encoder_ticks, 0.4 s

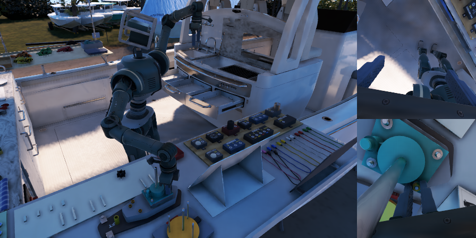R joints 43 72 -42 67 -103 88 165, 427 -593 90, 0 0 -100, -8 100 0, 15. L joints -1 141 37 93 -32 109 -148, 312 276 536, 0 0 -100, 0 -100 0, 110. Torso joints 508. Base. Camera 689 -1257 865, -27 82 -51, 95 31 0
2541,2866,1575,2809,874,3046,3925,15,2040,3655,2463,3109,1678,3283,361,110,508,0,0,2048

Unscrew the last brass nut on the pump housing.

2553,2867,1558,2805,879,3044,3473,9,2040,3656,2464,3109,1679,3283,361,110,508,0,0,2048
